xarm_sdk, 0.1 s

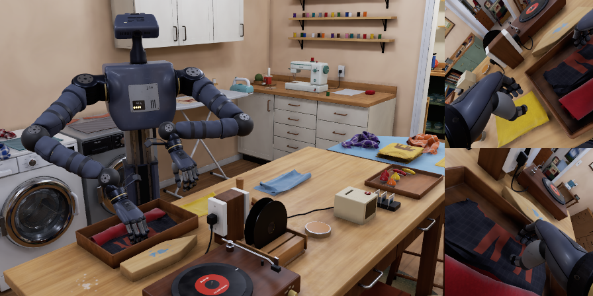R 576 -142 21, 2 1 -100, 88 48 2, 36, tips 15 22 125, 21 73 125, 4 73 125, -13 73 122, -28 75 109. L 428 64 118, 0 0 -100, -94 -33 0, 27, tips 15 -26 125, 21 -67 125, 4 -68 125, -12 -68 122, -27 -71 110. Base. Camera 1865 -320 734, -89 34 -30, 36 93 -2
right.set_servo_cartesian([575.8, -141.9, 21.5, 178.9, -0.1, 118.4])
right.set_gripper_position(319)
right.move_thumb(14.9, 21.6, 124.5)
right.move_index(20.9, 72.5, 125.1)
right.move_middle(3.8, 72.8, 124.9)
right.move_ring(-12.7, 72.7, 121.8)
right.move_little(-27.6, 74.5, 109.5)
left.set_servo_cartesian([427.8, 64.0, 117.5, 179.9, 0.1, -70.6])
left.set_gripper_position(236)
left.move_thumb(14.9, -26.0, 124.6)
left.move_index(20.9, -67.5, 125.4)
left.move_middle(4.1, -68.0, 125.2)
left.move_ring(-12.2, -68.1, 121.9)
left.move_little(-27.1, -70.7, 109.6)
base.move(0.0, 0.0, 0.0)

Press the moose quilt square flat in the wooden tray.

right.set_servo_cartesian([575.9, -142.8, 18.5, 178.9, -0.1, 118.4])
right.set_gripper_position(416)
right.move_thumb(15.3, 22.0, 123.8)
right.move_index(20.9, 85.6, 126.1)
right.move_middle(3.8, 83.3, 125.9)
right.move_ring(-12.2, 84.2, 122.3)
right.move_little(-27.5, 74.7, 109.5)
left.set_servo_cartesian([428.4, 64.0, 117.3, 179.9, 0.1, -70.6])
left.set_gripper_position(239)
left.move_thumb(15.0, -25.7, 124.7)
left.move_index(20.7, -67.8, 125.1)
left.move_middle(4.2, -68.2, 125.3)
left.move_ring(-12.3, -68.0, 121.9)
left.move_little(-27.0, -70.5, 109.6)
